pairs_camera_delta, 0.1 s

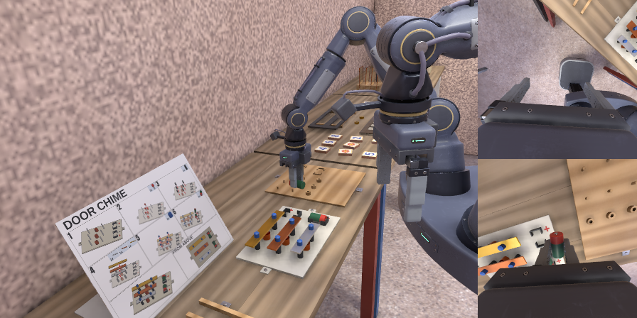R 190 75 1245, 9 92 38, 68 -34 65, 25. L 244 53 587, 9 92 38, 1 -38 93, 110. Base. Camera 651, -9 -92 -38

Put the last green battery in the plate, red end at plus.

R: position x=-15 y=+18 z=-27 rotation rx=-0.9 ry=-8.0 rz=-2.8 grip=-25 | L: position x=+0 y=+0 z=+0 | base forward=+0 left=+0 turn_left=+0.0
